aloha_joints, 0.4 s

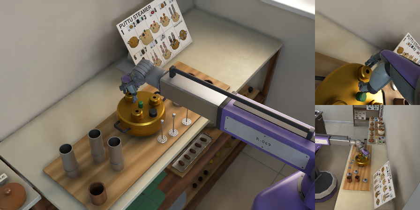R joints -22 88 213 -15 -54 25, 799 282 128, -1 -1 -100, 100 4 -1, 53, tips 15 14 122, 24 82 123, 7 81 123, -9 31 78, -18 32 70. Torso joints 700. Base. Camera -201 689 1148, 62 -33 -71, -48 -88 -1
[-0.391, 1.528, 0.213, -0.265, -0.946, 0.439, 0.57, 0.015, 0.014, 0.122, 0.024, 0.082, 0.123, 0.007, 0.081, 0.123, -0.009, 0.031, 0.078, -0.018, 0.032, 0.070, 0.700, 0.000, 0.000, 0.000]

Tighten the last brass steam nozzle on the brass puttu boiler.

[-0.258, 1.529, 0.238, 0.442, -1.035, -0.794, 0.54, 0.015, 0.016, 0.122, 0.024, 0.080, 0.123, 0.007, 0.078, 0.123, -0.008, 0.031, 0.077, -0.018, 0.032, 0.070, 0.700, 0.000, 0.000, 0.000]
